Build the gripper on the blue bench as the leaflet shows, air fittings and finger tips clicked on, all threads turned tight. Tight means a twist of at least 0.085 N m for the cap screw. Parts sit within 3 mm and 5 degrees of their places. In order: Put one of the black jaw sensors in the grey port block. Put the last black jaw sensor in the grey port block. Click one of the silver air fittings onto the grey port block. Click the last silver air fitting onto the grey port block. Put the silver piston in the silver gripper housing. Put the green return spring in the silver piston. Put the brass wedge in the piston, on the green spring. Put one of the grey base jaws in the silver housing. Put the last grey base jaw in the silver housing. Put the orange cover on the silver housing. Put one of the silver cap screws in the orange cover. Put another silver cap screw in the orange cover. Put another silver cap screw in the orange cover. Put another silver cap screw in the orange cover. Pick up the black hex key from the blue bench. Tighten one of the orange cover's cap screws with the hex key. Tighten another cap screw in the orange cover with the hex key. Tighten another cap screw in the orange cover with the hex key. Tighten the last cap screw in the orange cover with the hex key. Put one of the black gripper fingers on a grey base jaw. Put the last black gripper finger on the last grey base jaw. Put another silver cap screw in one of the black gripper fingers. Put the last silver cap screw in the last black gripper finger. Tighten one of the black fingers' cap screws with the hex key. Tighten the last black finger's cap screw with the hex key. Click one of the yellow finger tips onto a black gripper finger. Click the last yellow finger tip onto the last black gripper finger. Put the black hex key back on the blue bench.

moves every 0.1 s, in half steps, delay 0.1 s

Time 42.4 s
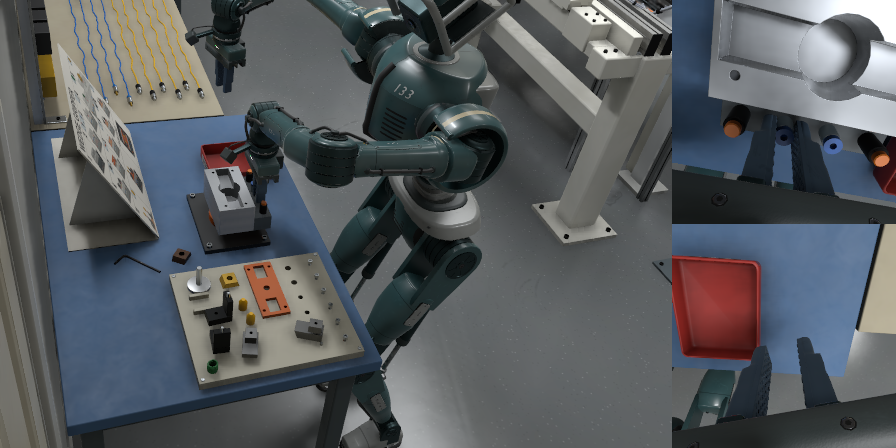C541 R460753660498600499439500580024e502704723 L490776586500600500466500594015e521698521

L500524500
L500528500
hold
hold
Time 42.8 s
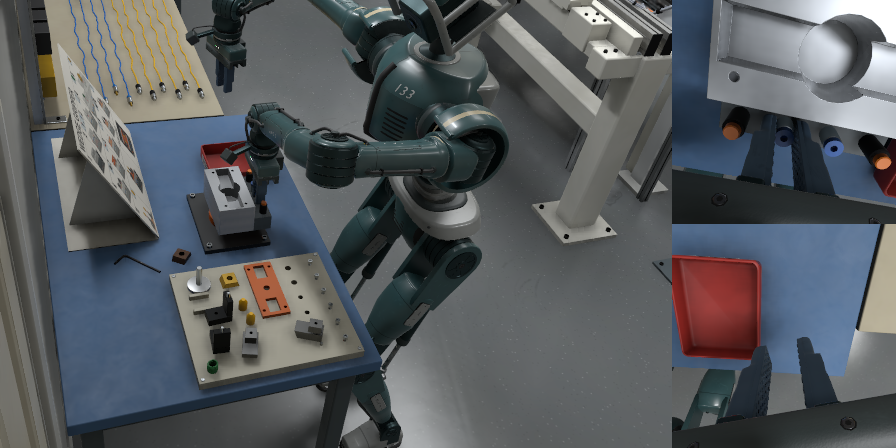C541 R460753660498600499439500580024e502704723 L490777586500600500466500594015e521699521

hold
L500508500
L500498500e501492502
L500496500
hold
